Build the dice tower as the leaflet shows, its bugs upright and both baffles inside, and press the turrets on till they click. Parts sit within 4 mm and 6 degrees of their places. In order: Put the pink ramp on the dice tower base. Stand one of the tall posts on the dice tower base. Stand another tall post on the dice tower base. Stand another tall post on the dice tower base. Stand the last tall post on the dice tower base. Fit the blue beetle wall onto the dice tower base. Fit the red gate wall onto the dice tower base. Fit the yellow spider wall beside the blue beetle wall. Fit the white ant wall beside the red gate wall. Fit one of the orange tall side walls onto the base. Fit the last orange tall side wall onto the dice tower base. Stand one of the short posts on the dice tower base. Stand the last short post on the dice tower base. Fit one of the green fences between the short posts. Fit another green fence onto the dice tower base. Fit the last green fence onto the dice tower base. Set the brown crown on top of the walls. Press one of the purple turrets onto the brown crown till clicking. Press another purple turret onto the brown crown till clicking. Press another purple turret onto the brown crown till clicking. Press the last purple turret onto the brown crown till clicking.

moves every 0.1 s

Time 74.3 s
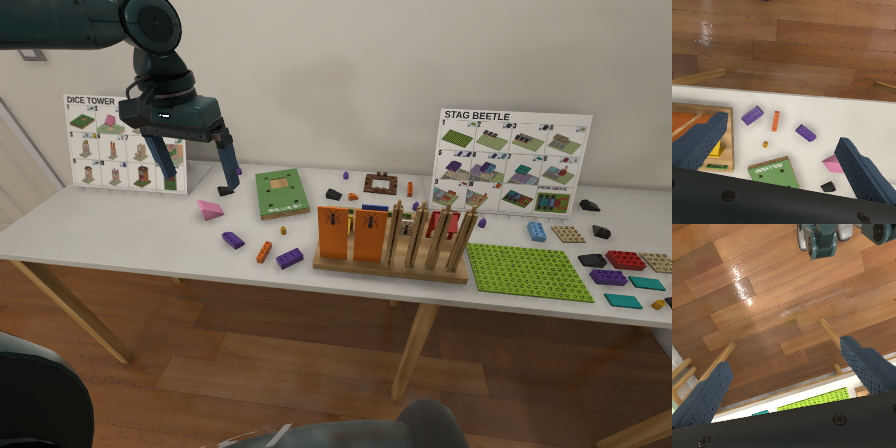C541 R599573270501600500404501527110e629521201 L444566353501600501404500527110e395504296

hold
hold
L498499500
L494499501501500501500
L490498501e497497495
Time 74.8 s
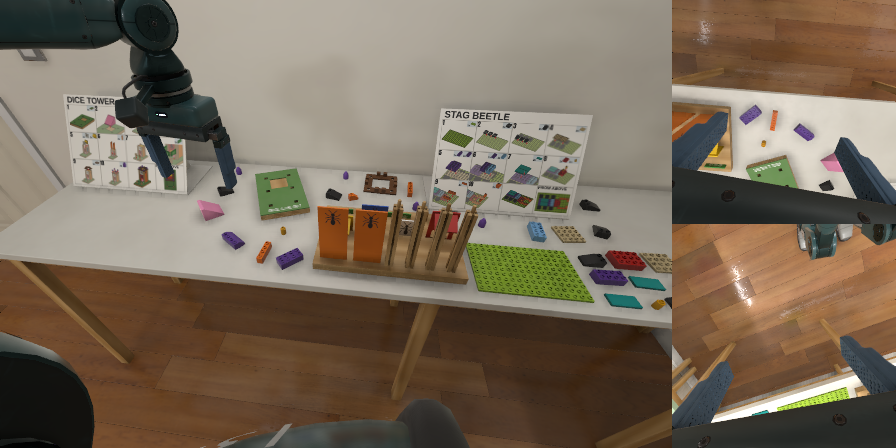C541 R599573270501600500404501527110e629521201 L443565353500600501404499527110e395504296

L486497501502500502500e497495493
L482495501502499503500e496495491
L478495500502499503500e494496489
L475494500502499503500e493495487
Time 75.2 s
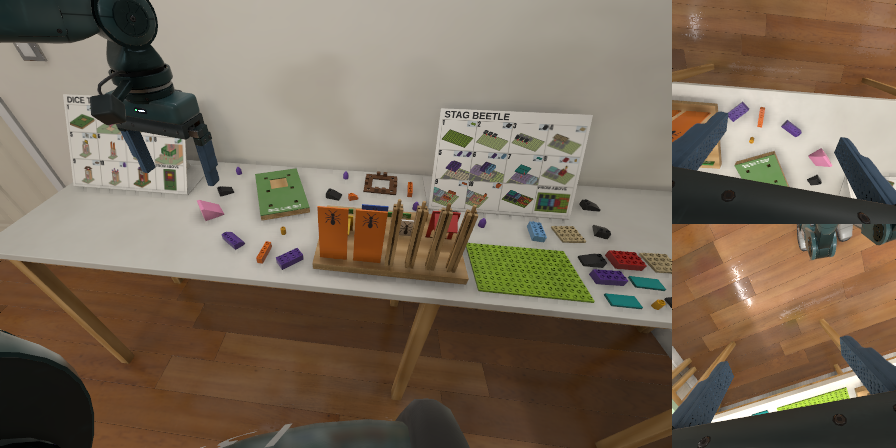C541 R599573270501600500404501527110e629521201 L435563354496600504404495526110e393502292

L471494500503500504500e492495485
L468494499503499504500e491495483
L465494497502499504500e490496482
L463494495502499504500e490497480
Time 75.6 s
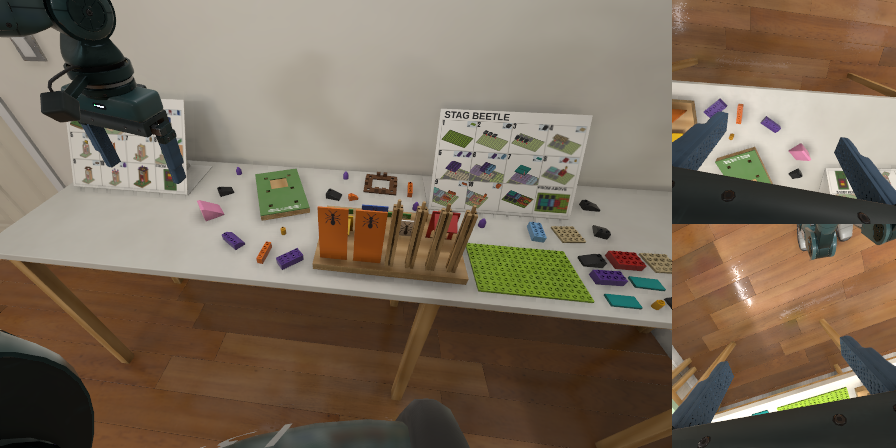C541 R599573270501600500404501527110e629521201 L421561353491599508404490525110e389501285

L461496493502499504500e489499479
L460497491502499504500e488500477
L460498489501499504500e488501477
L460501487e488503477
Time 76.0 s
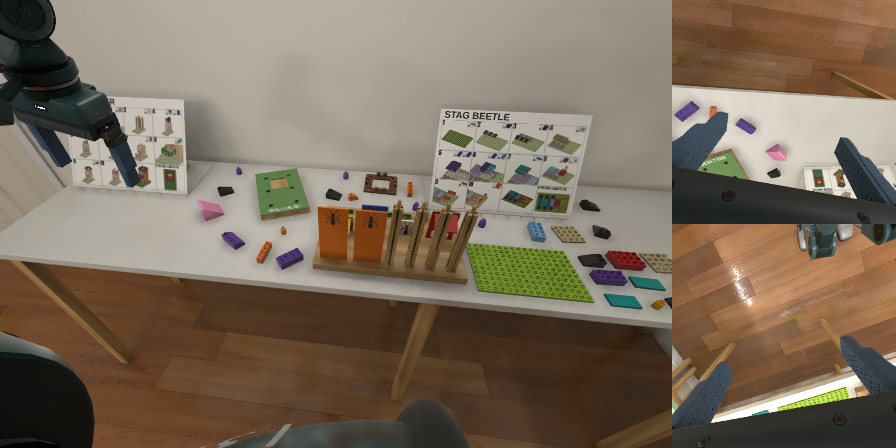C541 R599573270501600500404501527110e629521201 L405560349486599510404484523110e384501276

L461504485500500502500e488506476
L462507484500500502500e488508476
L465510482499501502500
L468512482498502501500
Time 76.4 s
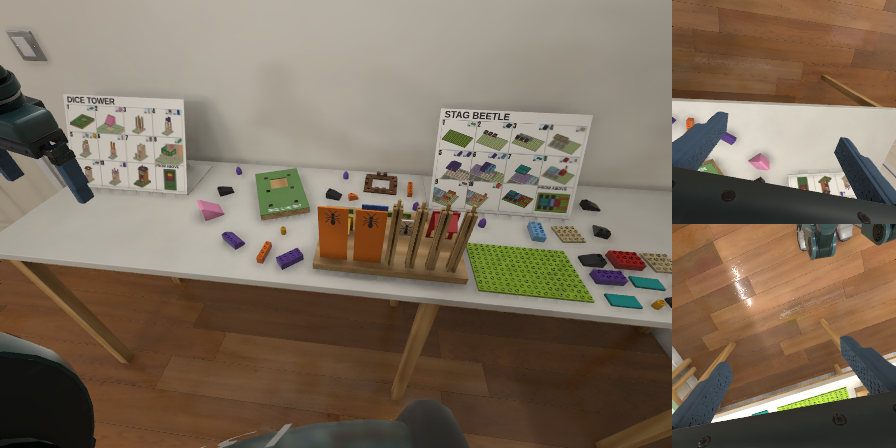C541 R599573270501600500404501527110e629521201 L389563342485598510405483524110e378504266

L471515481498502500500e488516480
L475518482498503499500e488519481
L480521483497504498500e489521484
L484523484497505498500e491520486
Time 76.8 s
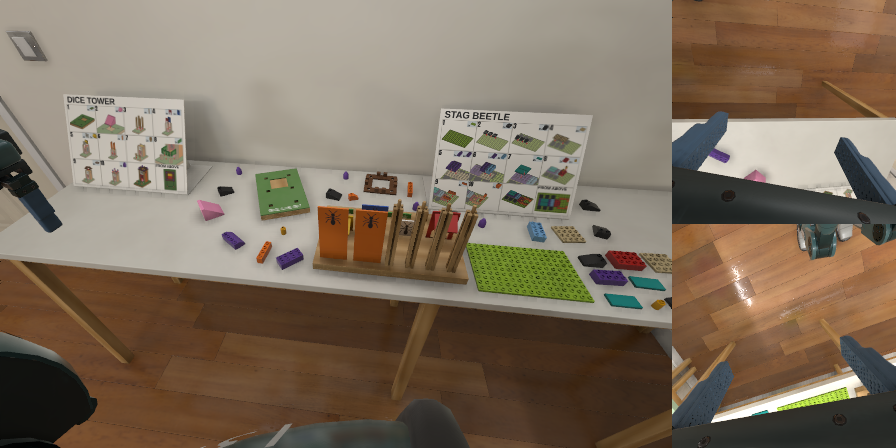C541 R599573270501600500404501527110e629521201 L380571335487599508405486529110e374512258

L487524485497506498500e492520488
L491526486497507498500e492522489
L495526489497508497500e493522492
L500525491497508497500e495520496
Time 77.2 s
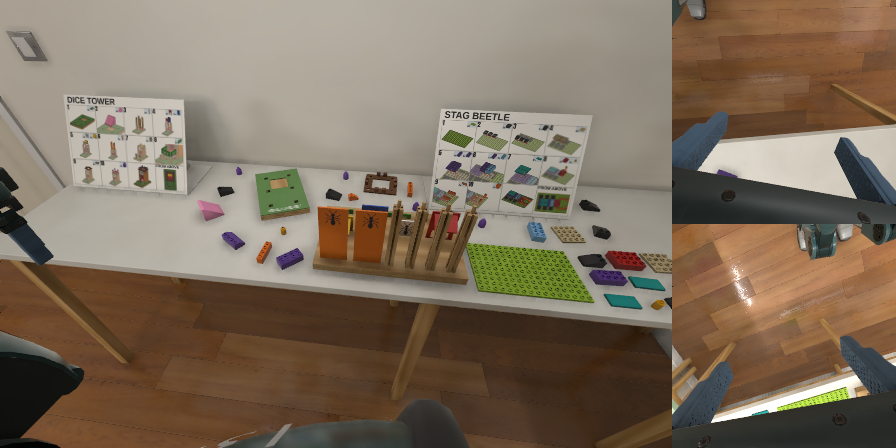C541 R599573270501600500404501527110e629521201 L376580330491599505408490538110e370521253

L502524493497508497500e496519498
L504523494498509498500e496521497
L506522495498510498500e497519500
L508521497498510498500e498517502
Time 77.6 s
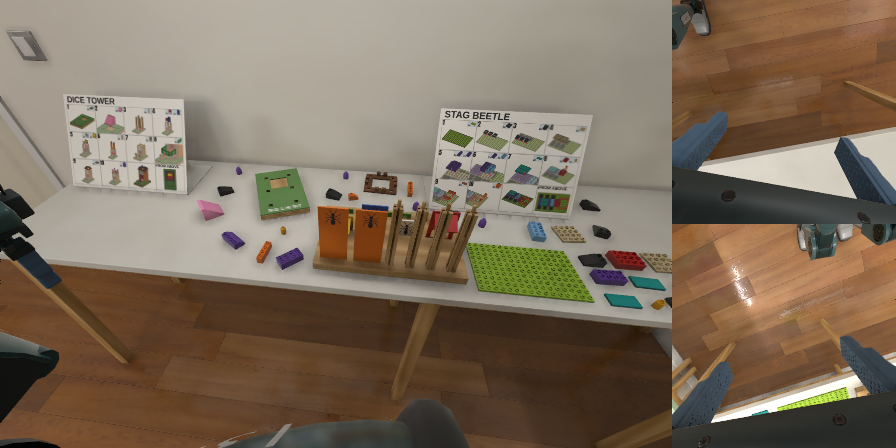C541 R599573270501600500404501527110e629521201 L378591328496600503415495552110e369528252

L508519498498509498500e498516502
L509517499499509498500e498517501
L509515500499509498500e499513503
L509513500499508498500e500510505
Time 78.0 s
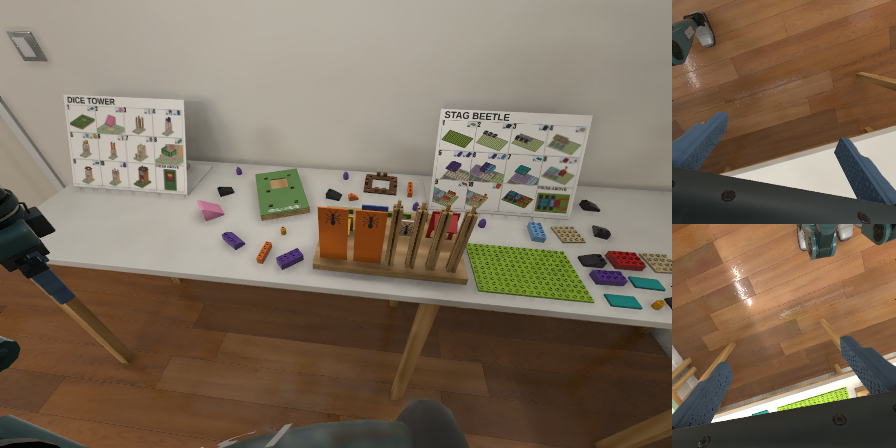C541 R599573270501600500404501527110e629521201 L382598327499600501422498563110e368535253

L508511501499507499500e499510503
L508509501499507499500e499510503
L506508501500506499500e500506504
L505507501500505500500e499504503
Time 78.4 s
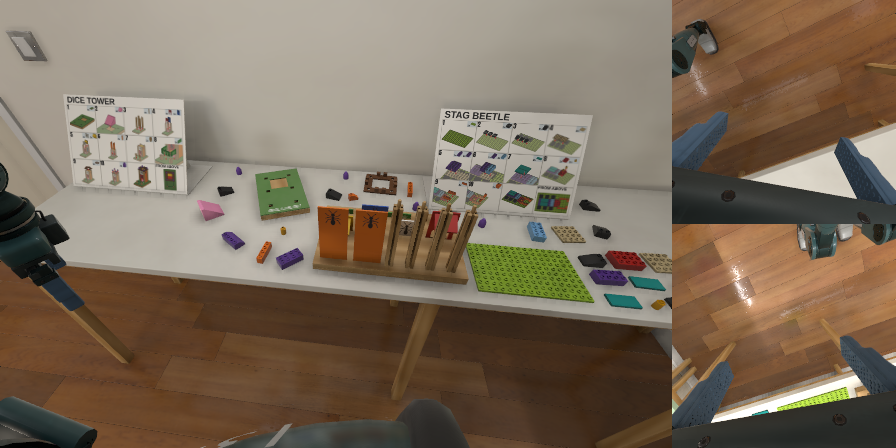C541 R599573270501600500404501527110e629521201 L385602328500600500428500569110e368538255

L504505501500504500500e499503502
L504503501500503500500e499503502
L502502500500502500500e500502501
Le500501501
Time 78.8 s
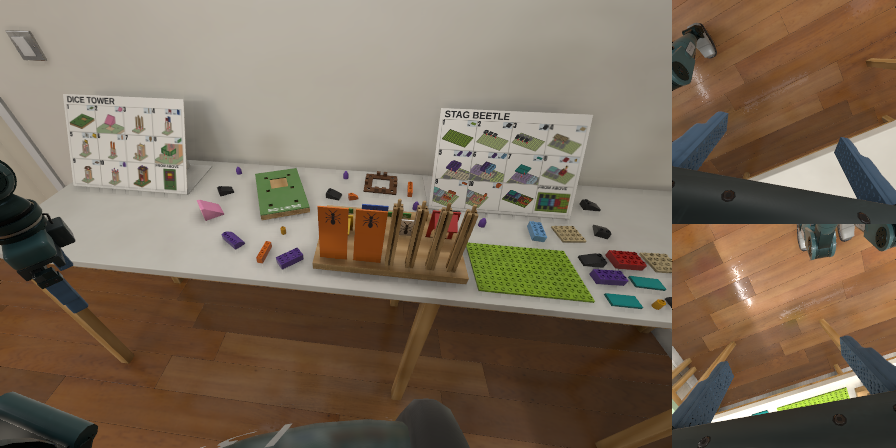C541 R599573270501600500404501527110e629521201 L386603328500600500431500572110e368539255

L500500500
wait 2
B501501500
B507503497
B516508494
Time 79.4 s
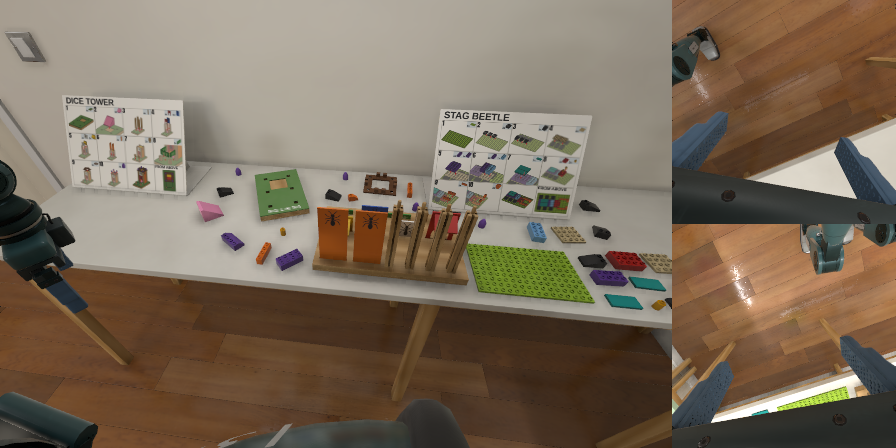C541 R599572270501600500404501527110e630521201 L386603328500600501431499572110e368539255

B527513489
B537518486
B546522482
B553525480
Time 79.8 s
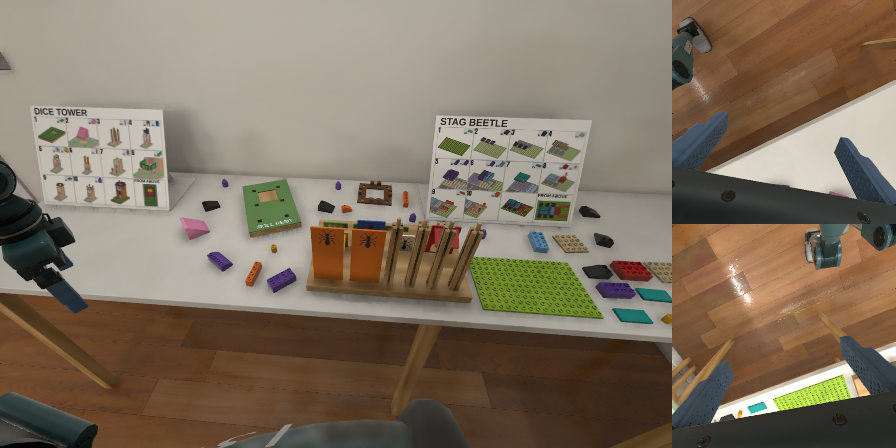C541 R599572270501600500404501527110e630521200 L386603328500600501431499572110e369539252

B558527478
B561528477
B562529476
B562529476
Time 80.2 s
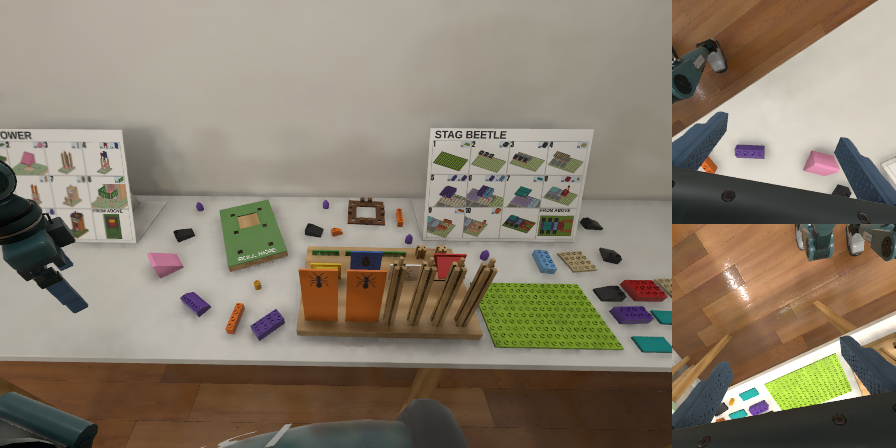C541 R599573270501600500404501527110e630521199 L386603328500600500431500572110e369539251

B559528477
B555526479
B548523481
B541519484
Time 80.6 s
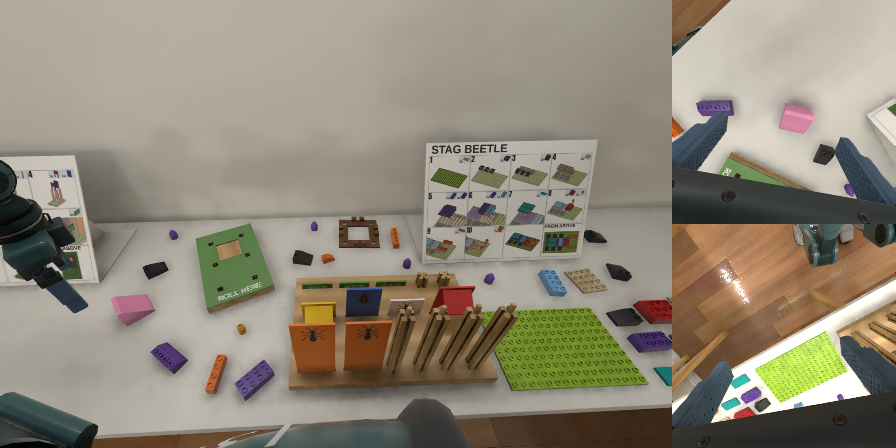C541 R599572269501600500404501527110e630521199 L386603328500600500431500572110e369539252

B532515488
B522511492
B511506496
hold
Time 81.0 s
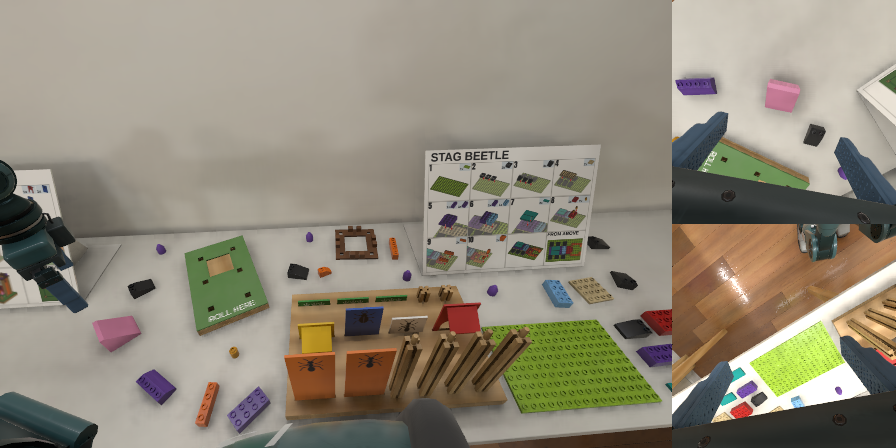C541 R599572269501600500404501527110e630520201 L386603328500600500431500572110e368539255

hold
hold
hold
hold
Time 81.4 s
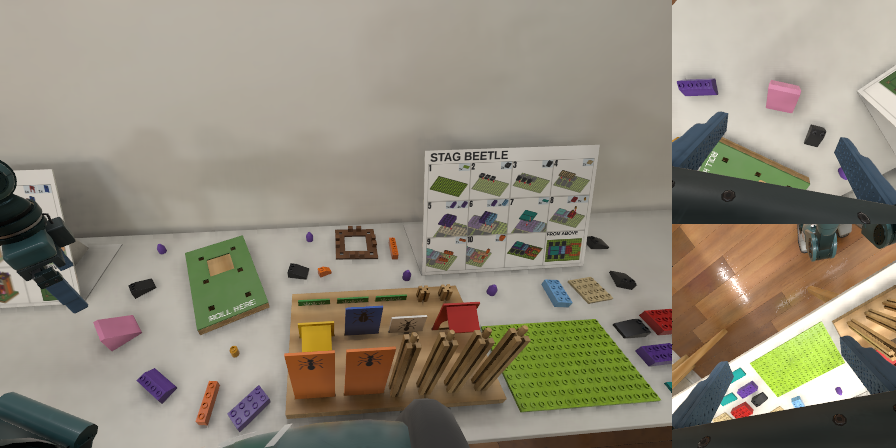C541 R599572270501600500404501527110e629521201 L386603328500600500431500572110e368539255

hold
R501500499 L500501500500500500468
R505499497 L500507500
R510499494e502517491 L500514500
R514502491e498510485 L500518500
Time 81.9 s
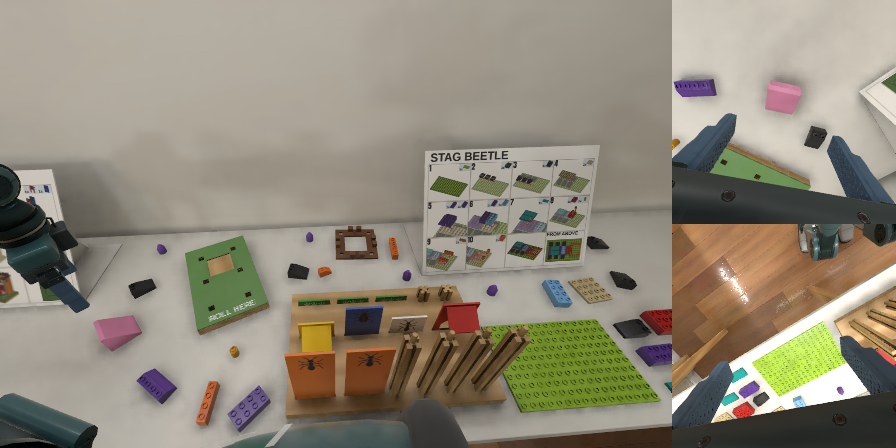C541 R601572268501600500404501527110e630525200 L386606328500600500431500572090e368539256

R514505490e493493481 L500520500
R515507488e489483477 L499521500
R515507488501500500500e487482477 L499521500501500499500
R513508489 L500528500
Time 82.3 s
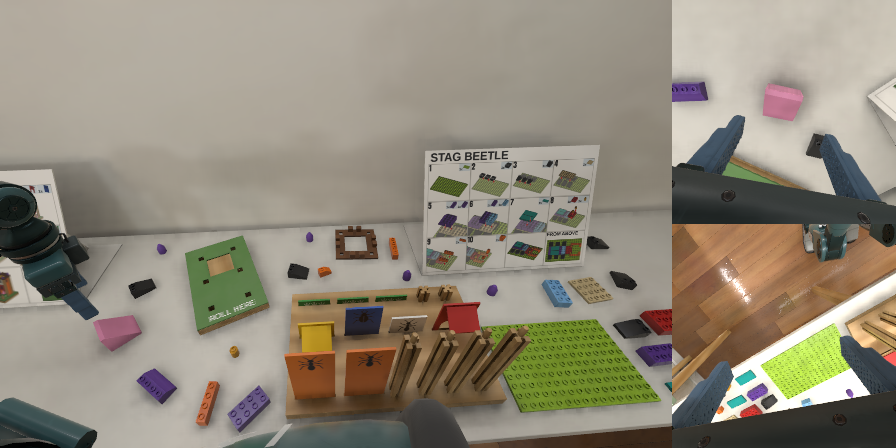C541 R607575264501600501404501527110e626520191 L386614328500600501431500572078e369539257

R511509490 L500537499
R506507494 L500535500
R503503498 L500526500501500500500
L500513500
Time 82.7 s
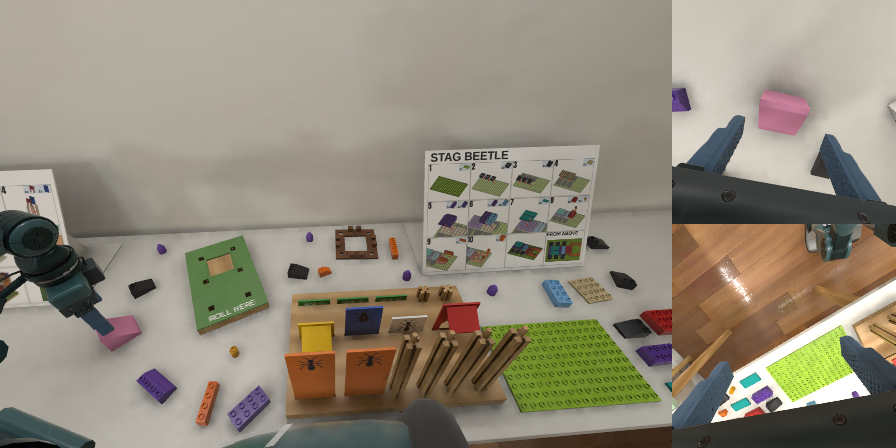C541 R610577261501600501404500527110e623516187 L386628328501600501431500572078e369540262

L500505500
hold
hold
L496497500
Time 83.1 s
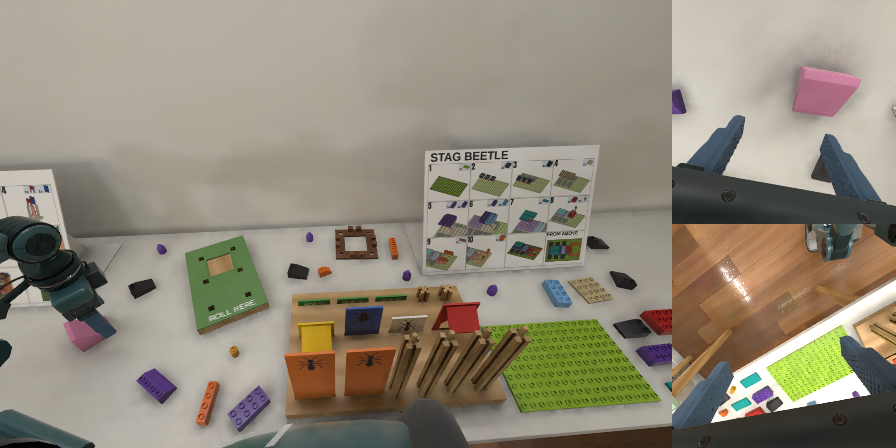C541 R610577261501600501404500527110e623517187 L386629328501600502431499572078e369540263

L492495499500499500500
L483497498500496500500
L476501498500495500500
L477503498500496500500
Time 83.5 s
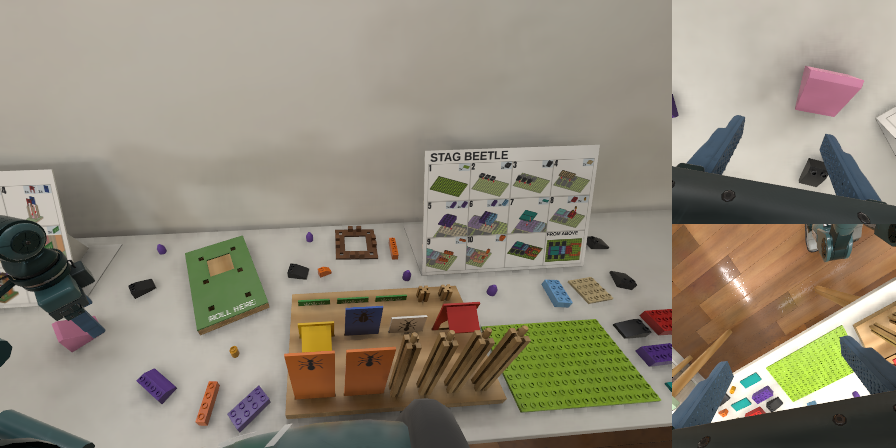C541 R610577261501600501404500527110e623517187 L379628328501600502428499569078e369539261

L484502498
L492501499
hold
hold
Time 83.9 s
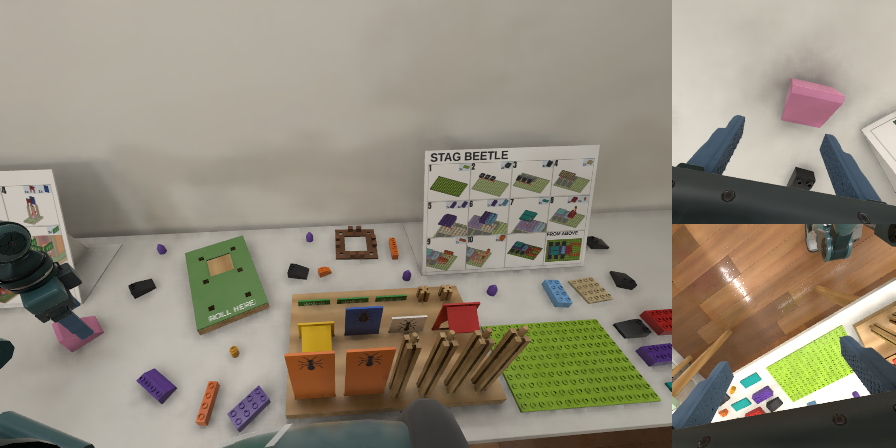C541 R610577261501600501404500527110e623517187 L375629327501600502427499568078e369539260

hold
L491498500
L482497500
L477499500500499500500
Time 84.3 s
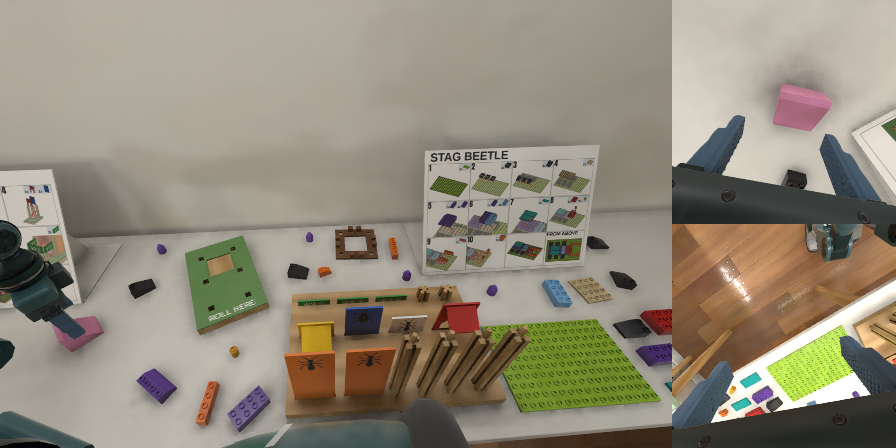C541 R610577261501600501404500527110e623517187 L372628327501600502427499568078e369539259

L479502500
L487502500
L495501500
hold
hold
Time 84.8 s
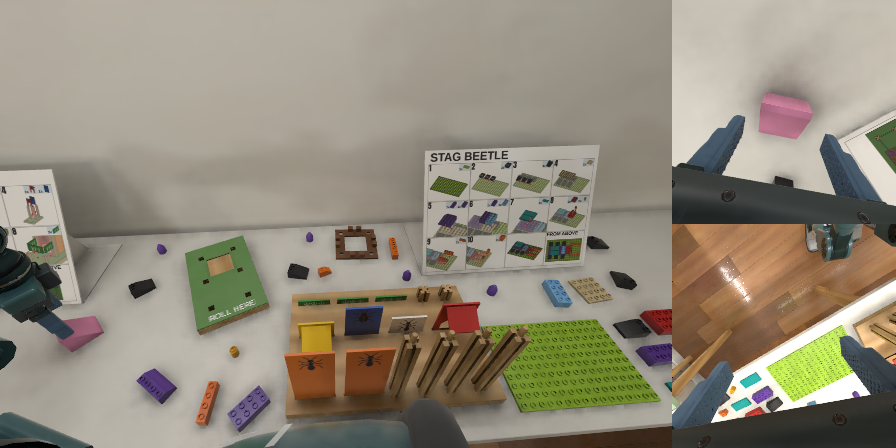C541 R610577261501600501404500527110e623517187 L366629327501600502427499568078e369539260

L500518500500500500491
L500534500
L500534500
L500522500
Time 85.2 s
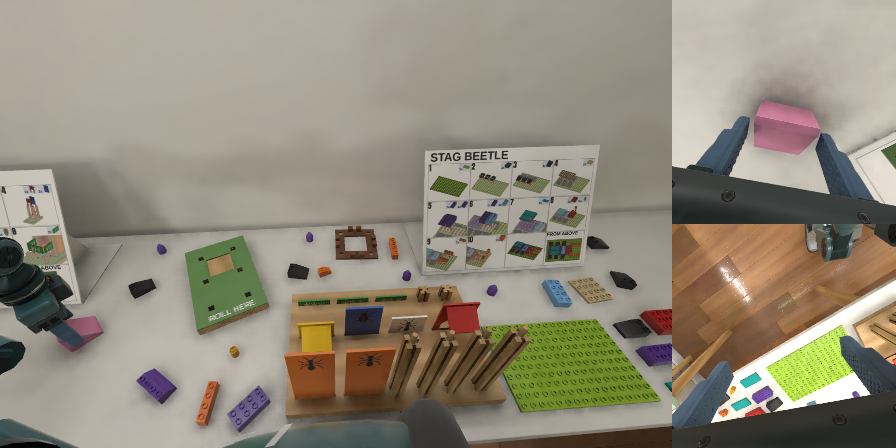C541 R610577261501600501404500527110e623517187 L366638327501600502427500568069e370540265

R500500499 L500511499
hold
hold
L500500501500500500460
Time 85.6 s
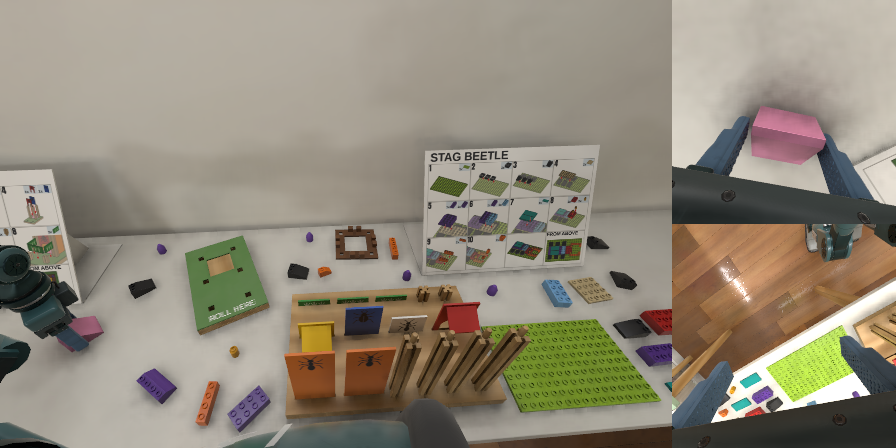C541 R610577261501600501404500527110e623516187 L366642327501600502427499568069e370541267

L500500501500500500460
L500500500500500500460
L499500499500500500460
L499500500500500500490
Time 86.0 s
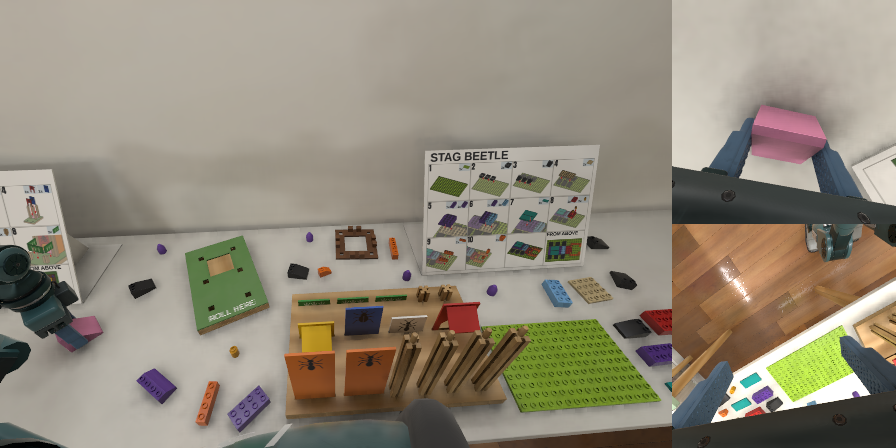C541 R610577261501600501404500527110e623516187 L366642327501600502427499568055e370541267

L500500500500500500490
L500500500500500500490
hold
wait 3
L500490500
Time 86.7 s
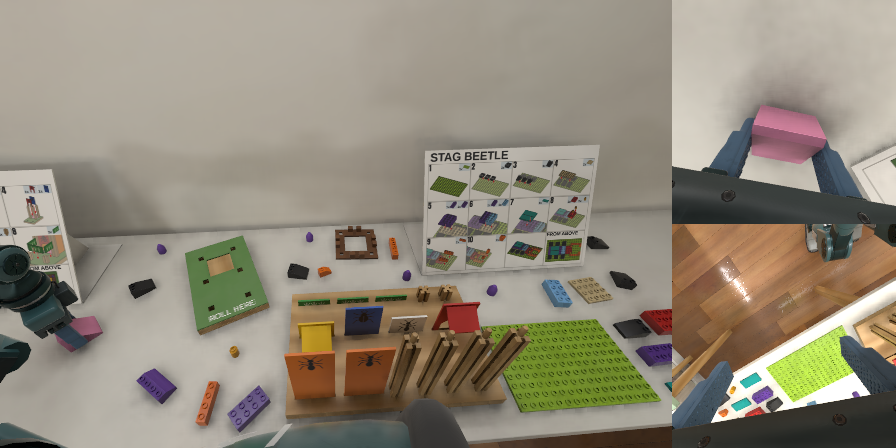C541 R610577261501600501404500527110e623516187 L366642327501600502427499568055e370541267

L501478500
L501459501e495496477
L502445502500502500500e495497472
L507437505500511500500e497499477
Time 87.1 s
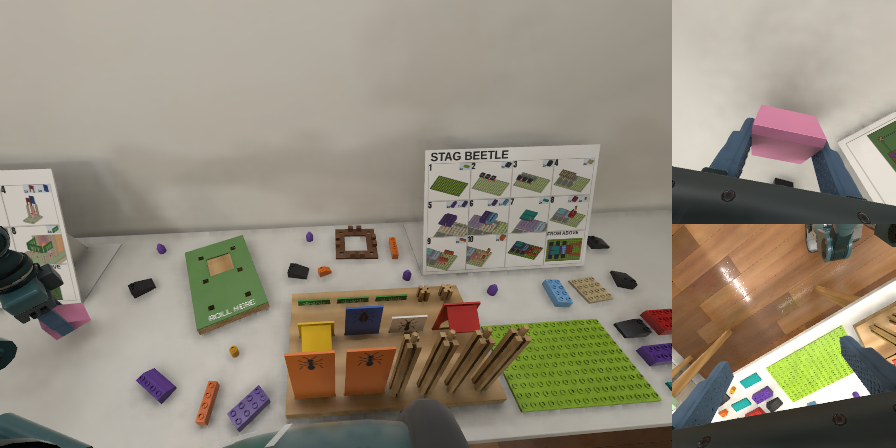C541 R610577261501600501404500527110e623516187 L366626328501600502427499568055e369539259

L515438510499522500500e499500489
L526447519499530500500
L536460527500533500500
L543476533500536500500
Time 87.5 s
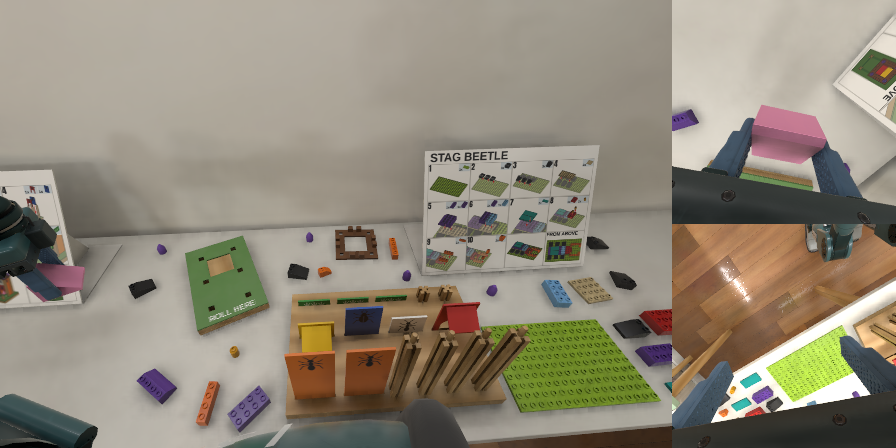C541 R610578261501600501404500527110e623516187 L373607333501600502452499588055e369539259

L545488534500536500500
L545497534500536500500
L543503533500535500500
L542507532500535500500
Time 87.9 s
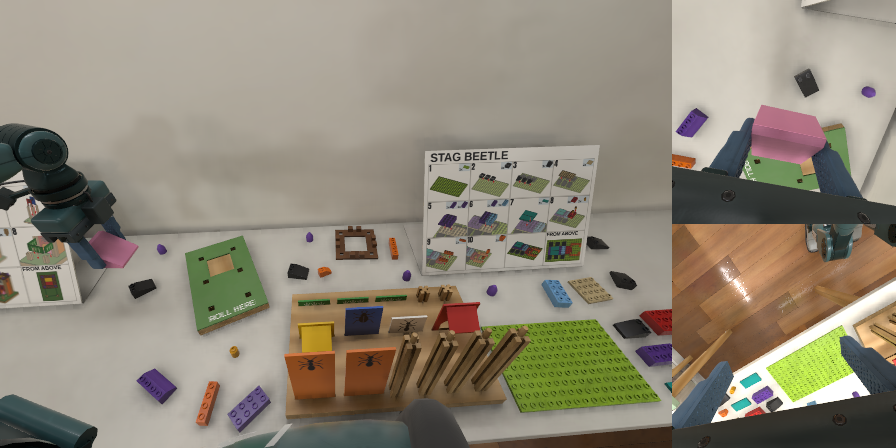C541 R610578261501600501404500527110e623516187 L394602348501600501508499600055e373540276

L542510532500535500500
L542514532501536500500
L542519532501535500500
L542526532501535500500e529507541
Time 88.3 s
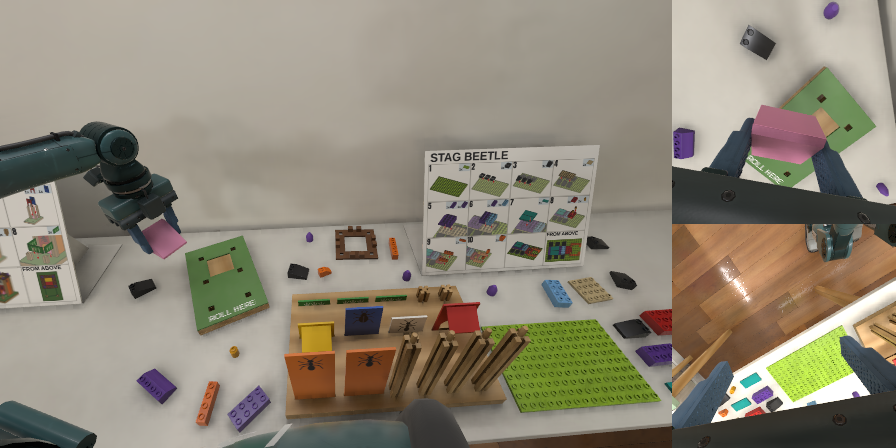C541 R610578261501600501404500527110e623516187 L411608361501600501556499583055e382542293

L541533531501535500500e532509539
L534543526501532500500e531514532
L523549518500526500500e529519526
L512542510500516500500
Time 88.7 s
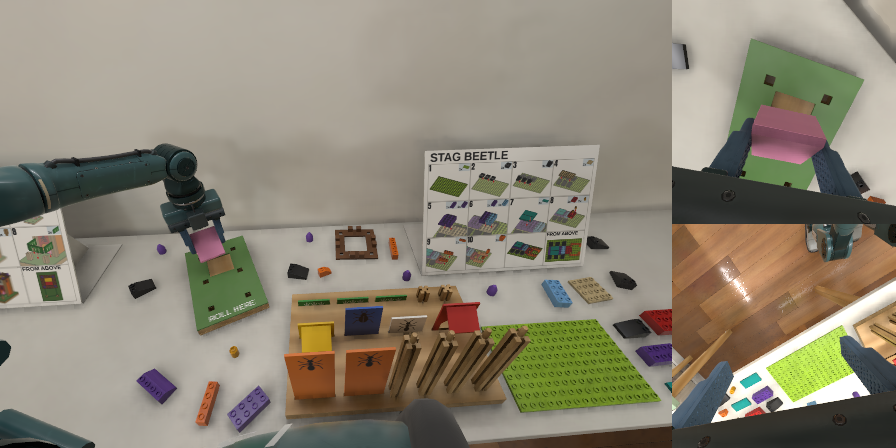C541 R610578261501600501404500527110e623516187 L426625372501600500587499550055e395548307

L504530503
L499515500
hold
hold
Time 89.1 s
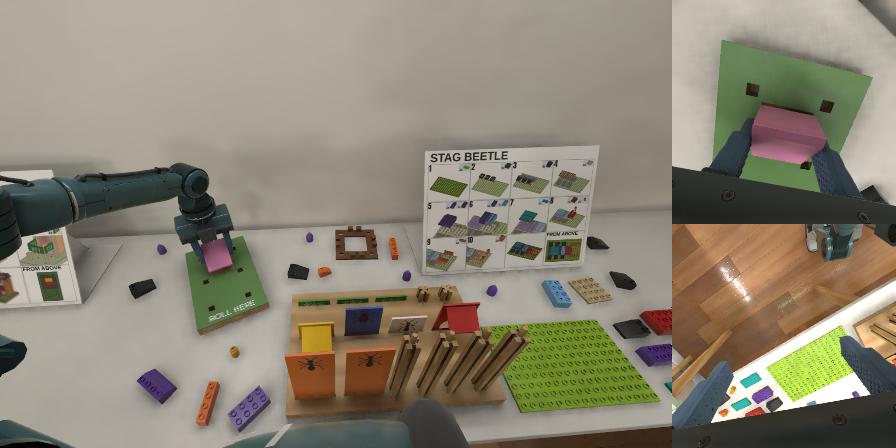C541 R610578261501600501404500527110e623516187 L427633373501600500589499545055e398552309

hold
hold
L500502499496500501500
L500504498492500502500
L501506498493500502500
